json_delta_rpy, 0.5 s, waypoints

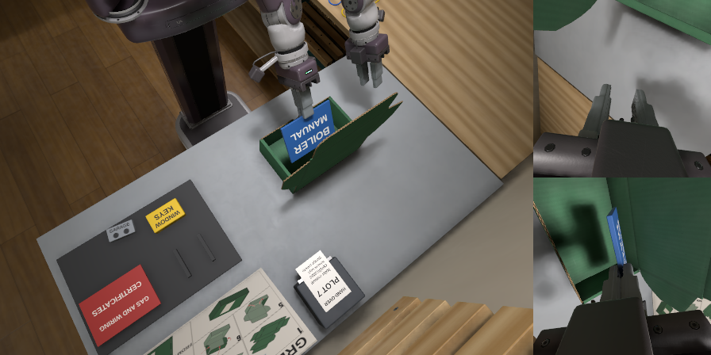R 486 39 1011, 57 -1 -82, 82 1 57, 5. L 487 278 956, 51 11 -85, -83 -17 -52, 30. Base. Camera 738 -274 1607, -26 22 -94, 58 82 3

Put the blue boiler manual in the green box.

{"right": {"position": {"x": 1.0, "y": 28.6, "z": -2.3}, "rotation": {"roll": 0.6, "pitch": -3.4, "yaw": 0.0}, "grip": 0.00}, "left": {"position": {"x": 0.3, "y": 0.0, "z": -0.2}, "rotation": {"roll": 0.0, "pitch": -0.1, "yaw": 0.0}}}
